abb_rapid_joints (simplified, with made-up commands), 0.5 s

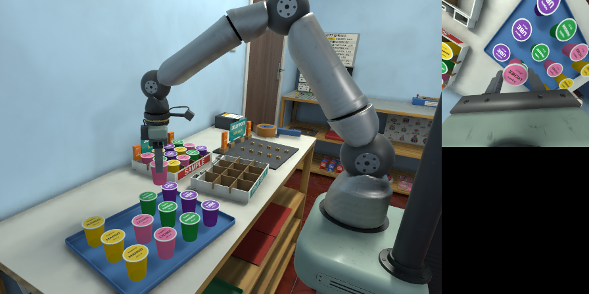R joints -5 31 14 97 -9 54 -19, 555 143 921, 0 0 -100, -66 75 0, 53. Torso joints 468. Base. Camera 49 720 1262, 44 -83 -35, -87 -48 4
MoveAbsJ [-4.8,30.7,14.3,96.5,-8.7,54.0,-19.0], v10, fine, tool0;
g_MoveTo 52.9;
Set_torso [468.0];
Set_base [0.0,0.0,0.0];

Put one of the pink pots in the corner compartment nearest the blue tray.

MoveAbsJ [10.6,23.9,14.3,107.6,-7.4,49.6,-40.3], v300, fine, tool0;
g_MoveTo 40.2;
Set_base [0.0,-0.1,0.0];
